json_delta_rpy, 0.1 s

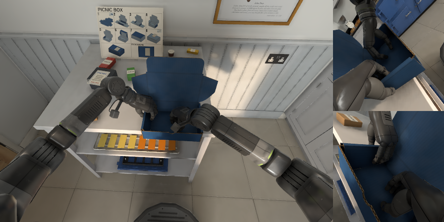R 467 -22 879, 3 12 -99, 86 50 9, 29, tips 15 25 124, 21 69 125, 4 69 125, -12 69 122, -27 72 109. L 498 113 894, 14 0 -99, -1 100 0, 18, tips 14 -33 126, 22 -66 128, 3 -66 129, -14 -64 124, -29 -60 110. Base. Head 3 51. Camera 64 3 1476, 63 3 -78, 5 -100 0

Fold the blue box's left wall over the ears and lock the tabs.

{"right": {"grip": 0.31}, "left": {"grip": 0.01, "thumb": {"thumb_x": -0.1, "thumb_y": -2.8, "thumb_z": -2.1}, "ring": {"ring_x": 0.3, "ring_y": -0.9, "ring_z": 0.4}}}
